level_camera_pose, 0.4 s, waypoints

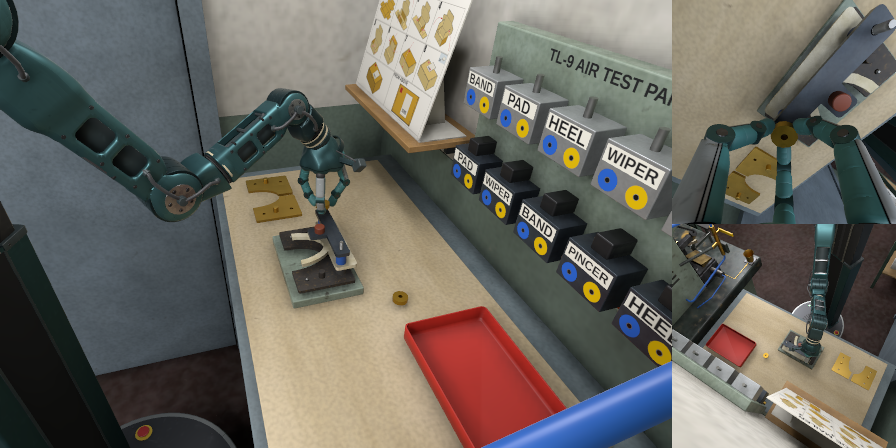R -24 524 832, 0 100 0, -90 0 -44, 25, tips 0 -21 151, 18 10 151, -18 11 151. Base. Camera 655, 1 57 82, 100 -1 0
R494631458500600500410500456025t500500500i500500500m500500500 B500500500

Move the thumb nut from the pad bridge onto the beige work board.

R495622458500600500410500456011t500510496i486492493m512493494
